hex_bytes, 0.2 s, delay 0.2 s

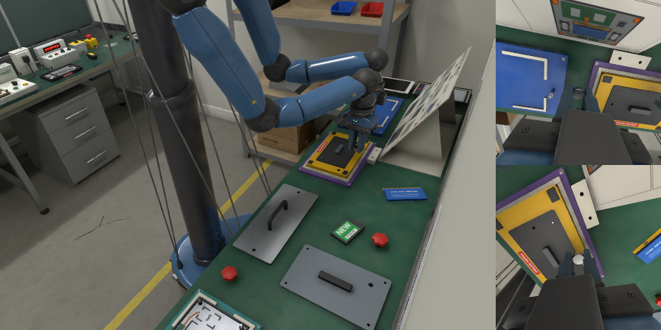R 294 664 915, 0 100 0, 69 0 -72, 20. L 369 662 1061, 0 100 0, -56 0 -83, 20. Base. Camera 1537, -5 61 79, 100 9 0

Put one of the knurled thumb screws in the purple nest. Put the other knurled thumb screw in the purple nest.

8E48258098017FCCD0E4D800800800800800800E3D800800800
